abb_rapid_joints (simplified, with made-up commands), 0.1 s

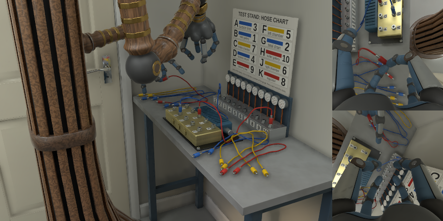R joints 12 2 -47 121 10 -98 52, 504 99 1140, 25 35 -90, 95 -26 16, 53, tips 0 -36 179, 36 0 179, 0 36 179, -36 0 179. L joints 6 -24 17 119 38 -91 22, 389 260 990, 25 -46 -85, -77 -63 12, 0, tips 0 8 162, 115 0 177, -1 -9 161, -115 0 177. Torso joints 677. Camera -202 -1204 1485, 35 86 -38, 92 -39 -3
T_ROB_R: MoveAbsJ [12.2,2.4,-47.5,120.8,9.9,-97.5,52.3], v10, fine, tool0;
T_ROB_R: g_MoveTo 52.8;
T_ROB_R: Set_thumb [0.0,-36.3,178.7];
T_ROB_R: Set_index [35.9,-0.1,178.7];
T_ROB_R: Set_middle [0.3,36.1,179.2];
T_ROB_R: Set_ring [-36.2,0.3,179.0];
T_ROB_L: MoveAbsJ [6.2,-24.3,16.7,119.3,38.0,-91.0,22.3], v10, fine, tool0;
T_ROB_L: g_MoveTo 0.0;
T_ROB_L: Set_thumb [0.0,8.0,161.5];
T_ROB_L: Set_index [114.9,-0.2,177.2];
T_ROB_L: Set_middle [-0.5,-8.8,161.5];
T_ROB_L: Set_ring [-114.9,-0.1,177.4];
Set_torso [677.2];

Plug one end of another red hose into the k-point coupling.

T_ROB_R: MoveAbsJ [14.8,-2.0,-45.1,124.4,13.7,-96.8,40.4], v200, fine, tool0;
T_ROB_R: g_MoveTo 53.0;
T_ROB_R: Set_thumb [0.0,-36.5,178.5];
T_ROB_R: Set_index [36.2,-0.2,178.5];
T_ROB_R: Set_middle [0.5,36.4,179.1];
T_ROB_R: Set_ring [-36.1,0.4,179.1];
T_ROB_L: MoveAbsJ [5.1,-23.4,18.2,118.5,43.5,-93.4,15.1], v150, fine, tool0;
T_ROB_L: Set_thumb [0.0,-8.6,146.4];
T_ROB_L: Set_index [114.5,-0.2,177.8];
T_ROB_L: Set_middle [0.5,16.4,137.3];
T_ROB_L: Set_ring [-114.6,-0.1,178.0];
